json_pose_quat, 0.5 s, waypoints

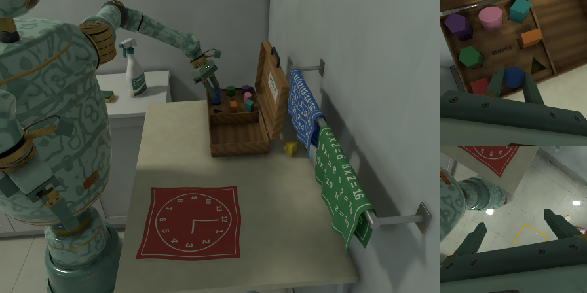R 320 -236 351, 6 17 -98, 94 -34 0, 110. L 221 650 94, 50 -4 -87, -8 -100 0, 35. Base. Camera 778 -525 805, -34 72 -60, 92 40 -4
{"right": {"position": [0.320, -0.236, 0.351], "rotation": [0.052, -0.817, -0.570, -0.071], "gripper": 0.110}, "left": {"position": [0.221, 0.650, 0.094], "rotation": [0.011, 0.965, -0.040, 0.259], "gripper": 0.035}, "base": [0.000, 0.000, 0.000]}

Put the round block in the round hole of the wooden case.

{"left": {"position": [0.221, 0.649, 0.081], "gripper": 0.029}}
